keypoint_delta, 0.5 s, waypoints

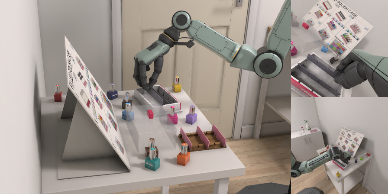R 18 572 1345, -7 100 -6, -90 -8 -42, 0, tips 20 47 148, 30 64 150, 8 63 150, -13 52 67. Base. Camera 632, 1 42 91, 100 -2 0

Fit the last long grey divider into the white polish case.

R498503498500500501499500502t501512496i499494498m499494497r500500500 B500500500
